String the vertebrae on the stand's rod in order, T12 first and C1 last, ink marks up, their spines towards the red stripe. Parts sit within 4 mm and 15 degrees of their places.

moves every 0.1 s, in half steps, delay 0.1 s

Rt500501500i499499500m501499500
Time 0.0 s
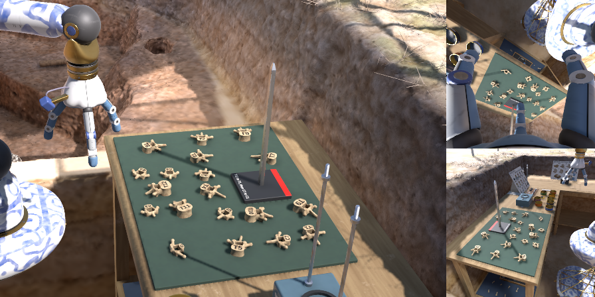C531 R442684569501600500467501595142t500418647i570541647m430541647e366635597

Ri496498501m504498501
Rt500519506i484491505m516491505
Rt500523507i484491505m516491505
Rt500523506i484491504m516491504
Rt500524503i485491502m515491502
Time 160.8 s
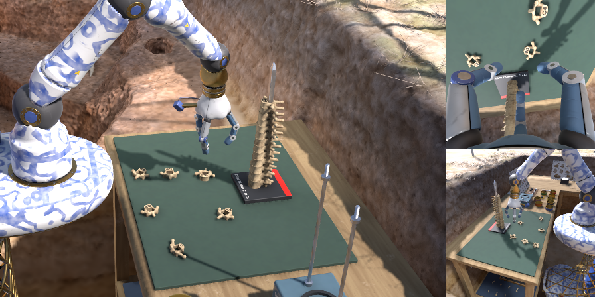C531 R507740663502600508526492596068t500457646i535520647m464520646e462625615

R486576546497466501500
R493564529498482499500
R497546512
R499528504
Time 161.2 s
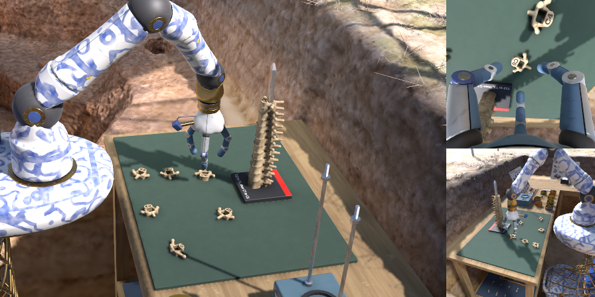C531 R505754670500600506509494599068t500457646i535520647m464520646e469633622

R500514500
hold
R500500500500500500500
hold
hold
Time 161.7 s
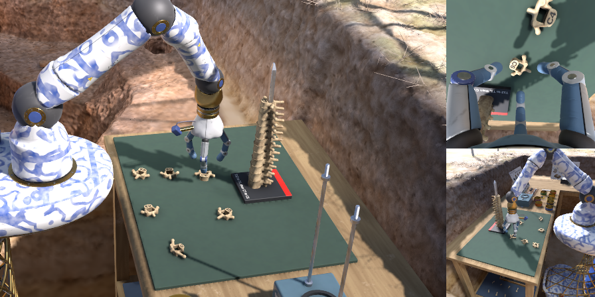C531 R505756671501600506509494599068t500457646i535520647m464520646e470634623

R498514499t500502500i497499499m502499500
R498530499t500504500i495497499m504498500
R501538498i495498500
R501536498t500504500i496498500m504498500
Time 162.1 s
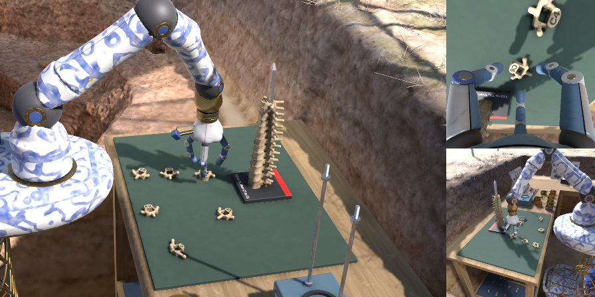C531 R505761670501600506509494599062t500459646i532519646m466519646e471636624

R500526500t500504500i496498500m504498500
R500518500t500504500i496497500m504498500
R500510500t500504500i496498500m504498500
Rt500504500i496498500m504498500
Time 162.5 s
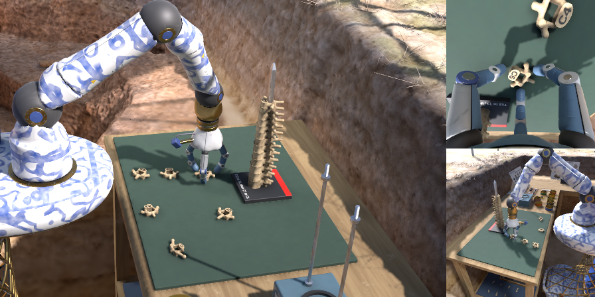C531 R505766670501600506509494599052t500464646i528516646m470517646e474640626

Rt500504500i496498500m504498500
Rt500504500i496498500m504498500
Rt500504500i496498500m504498500
Rt500504500i496498500m504498500
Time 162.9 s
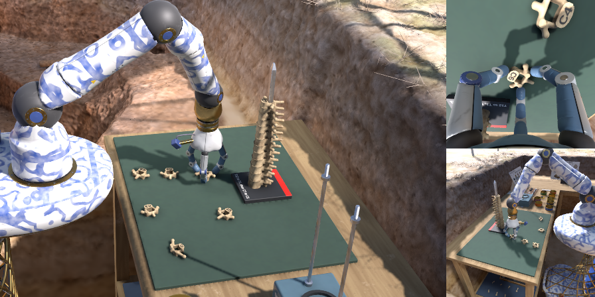C531 R505766670501600506509494599041t500470647i523514647m475515647e474640626

Rt500501500i499499500m501499500
Rt500504498i494496497m506496497
Rt500509497i488493495m512493495
Rt500512496i485491493m515491493
Rm514492494
hold
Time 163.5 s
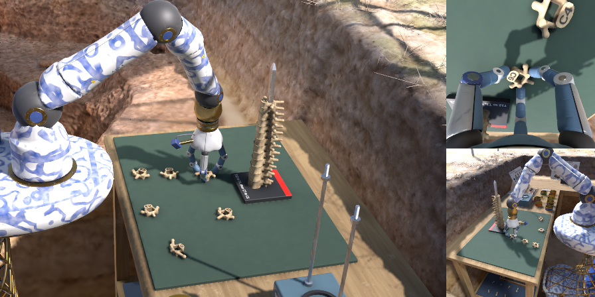C531 R505767670501600506509494599039t500471646i522513646m476514646e474640626

hold
hold
R500480500
R500456500500502500500
R504428498500508500500
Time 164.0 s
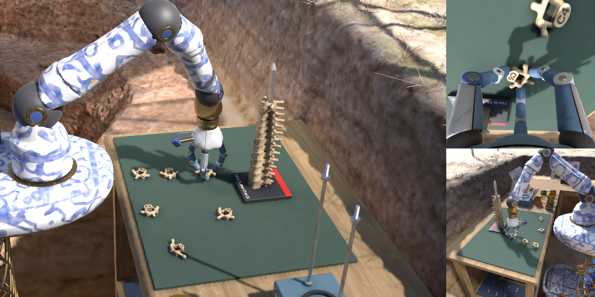C531 R505762670501600506510494599039t500471646i522513646m477514646e472637625

R511406498502520501500
R518388495503544499500
R521380495504564498500
R522376493504574498500
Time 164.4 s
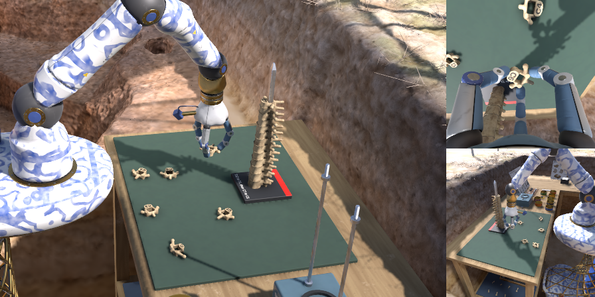C531 R509739669504600507539492592039t500471646i522513646m477514646e461625620

R523376494504578501500e441454491
R525376495504580498500e447462496
R527378492502578497500e450470503
R530378491502572497500
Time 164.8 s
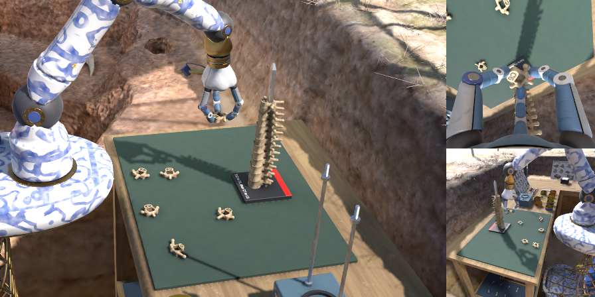C531 R514712668509599506583489555039t500471646i522513646m477514646e449616619

R534378492501562498500
R537378491500538500500
R538380490500516500500
R545386487500506500500
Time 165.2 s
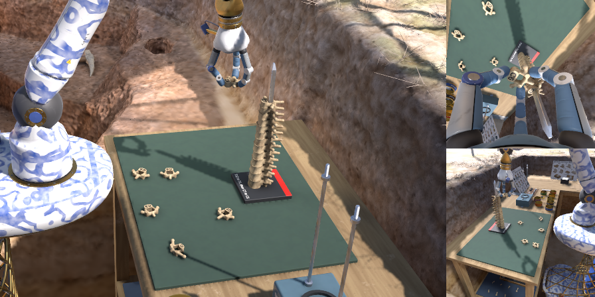C531 R521688666511599504595488528039t500471646i522513646m477514646e445614620

R553398485
R562420484
R564442483
R562470484
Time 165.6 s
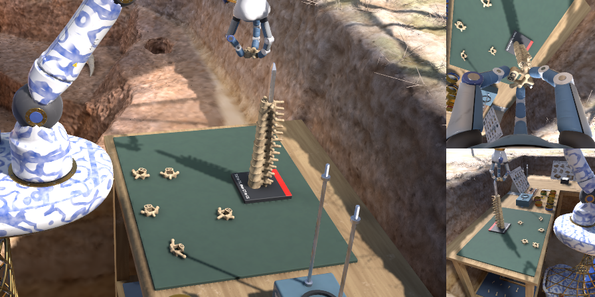C531 R534667662511599504596488527039t500471646i522513646m477514646e456621623

R555494486
R544506489
R530508491
R515504496
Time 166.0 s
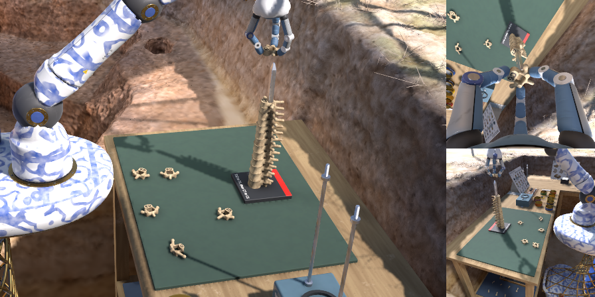C531 R543667659511599504596488527039t500471646i522513646m477514646e465630626

R506502499
hold
hold
hold
R499514502500498500500
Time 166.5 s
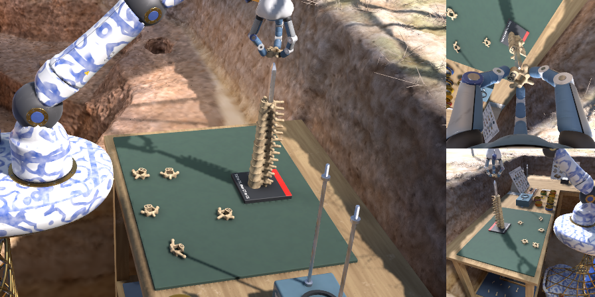C531 R544667659511599504596488527039t500471646i522513646m477514646e466630627

R499530502500496500500
R500536500
R500538500
R500544500
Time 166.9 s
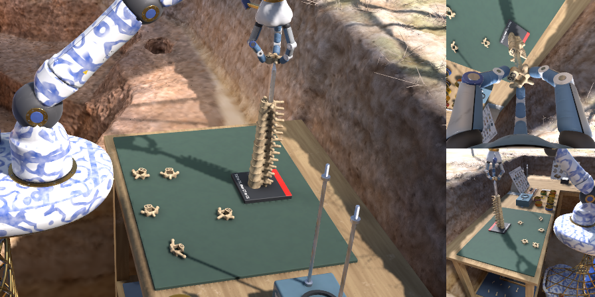C531 R544672660511599504595488528039t500471646i522513646m477514646e464629625

R500548500
R500560500
R500570500
R499568497
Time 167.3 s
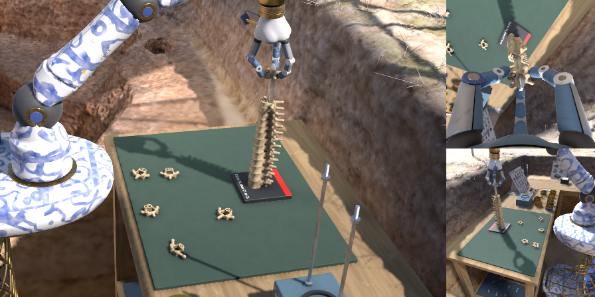C531 R544684660511599504595488528039t500471646i522513646m477514646e463627623

R499556497
R500540500
R499526502
R499512502
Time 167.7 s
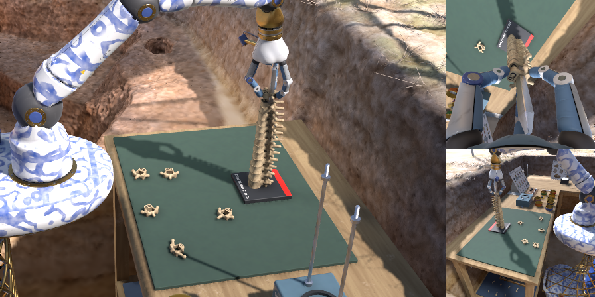C531 R544696660511599504595488528039t500471646i522513646m477514646e463627622

R500502500
hold
hold
Rt500492500i504502499m495503500
Ri503502499m496502500
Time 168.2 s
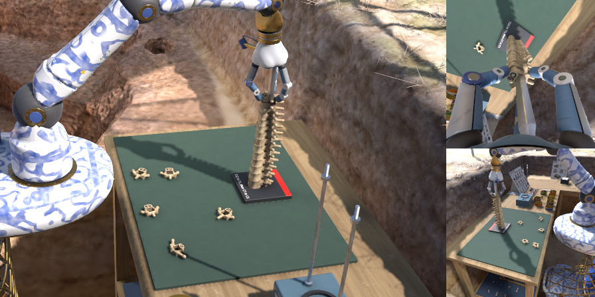C531 R544698660511599504595488528040t500470646i522513646m476514646e464627622

Rt500492500i503502499m497502499
Rt500491500i504503500m496503500
Ri506504501m494503500
Ri507504501m493504501
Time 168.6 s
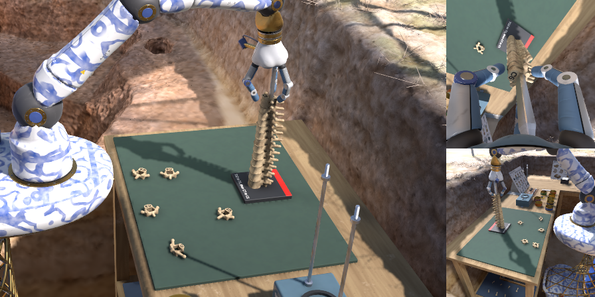C531 R544698660511599504595488528053t500460646i526515645m472516645e464627622

Ri507504501m493504501
Rt500500501i507503501
hold
hold
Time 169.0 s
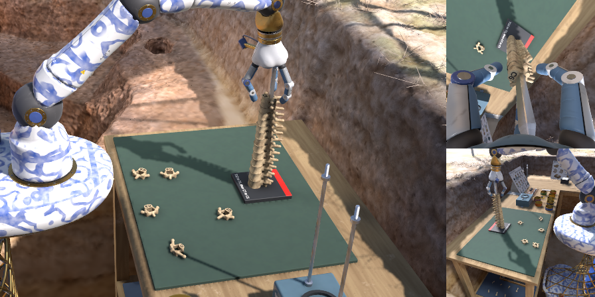C531 R544698660511599504595488528067t500457647i535520646m464521646e464627622

R488486497i501501500
R477474494
R467476495
R461488498500504500500e468472486
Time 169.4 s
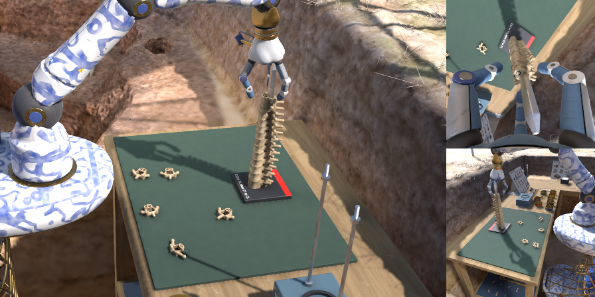C531 R540694659512599504595488528068t500457647i536521647m464521646e459623621

R445510499500514500500
R430534504499528502500
R417552509501550503500
R410564512501572503500
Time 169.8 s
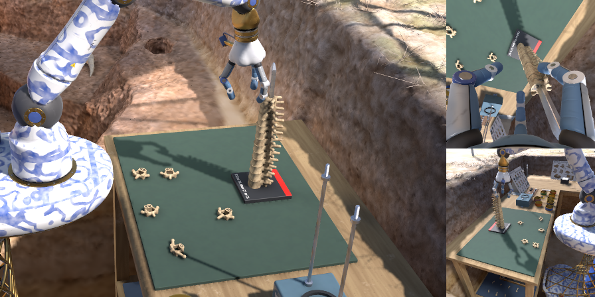C531 R528699660512599502598488513068t500457647i536521647m464521646e452618619

R410566509499584504500
R411564510501588506500
R411564510502590504500
R411564510502590501500
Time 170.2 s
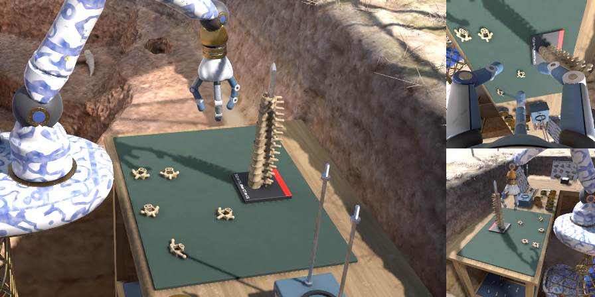C531 R505715662507600496583492445068t500457647i536521647m464521646e441613625

R413564511502590501500
R413566511503590502500
R411566510503590502500
R412566508503590502500
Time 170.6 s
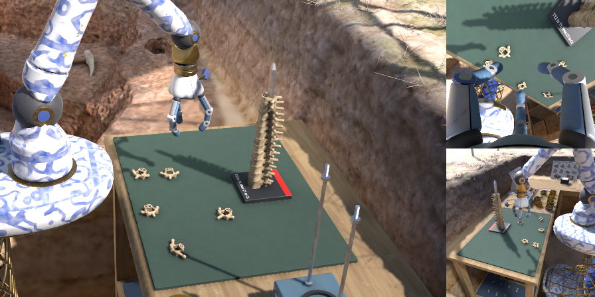C531 R488728664503600495538494408068t500457647i536521647m464521646e437612628

R414566510503588502500
R417564509504582501500
R422560508503566499500
R432556507502546501500
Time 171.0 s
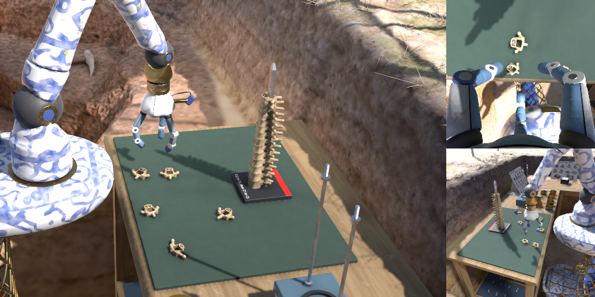C531 R467744666499600497471497404068t500457647i536521647m464521646e435613637

R452552506502526501500e499516545
R473546504500512500500e500520546
R487536501500504500500e508518534
R496526499e512514522
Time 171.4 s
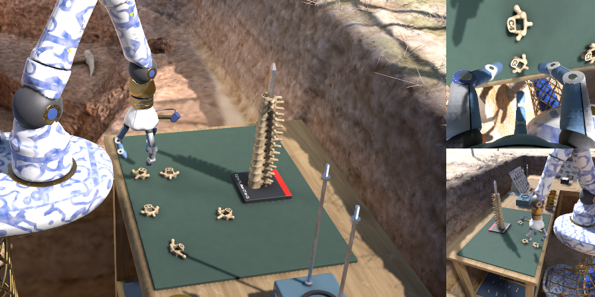C531 R460754667499600497459497409068t500457647i536521647m464521646e435616644

R500514500e505510513
Re500504507
R500500500
hold
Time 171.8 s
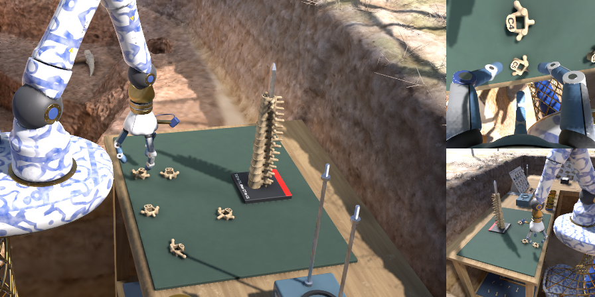C531 R460756667499600497459497409068t500457647i536521647m464521646e436618648

hold
R500500500
R500502500t500503500i498498500m502499500
R500514500t500505500i496497500m504498500
R501528498t500506500e510520524
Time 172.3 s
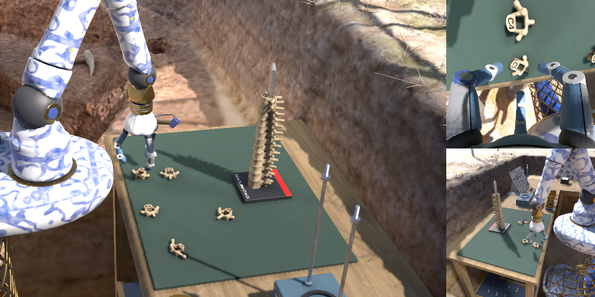C531 R460757667499600497459497409066t500459647i535520647m465520646e436618648

R501536498t500506500i496498500m504497500
R500536500t500506500i496498500m504497500
R500530500t500506500i496498500m504497500
R500520500t500506500i496498500m504498500
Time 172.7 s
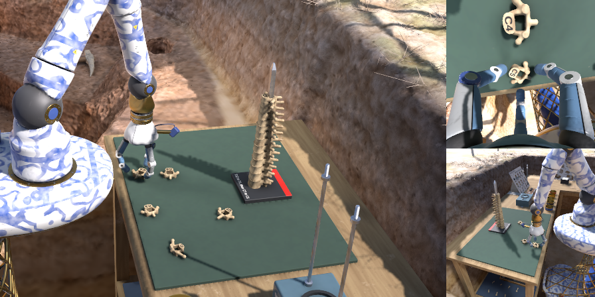C531 R460765667499600497459497409053t500466647i530517647m470517647e440623653

R500508500t500506500i496498500m504498500
Rt500506500i496498500m504498500
Rt500506500i496498500m504498500
Rt500506500i496498500m504498500
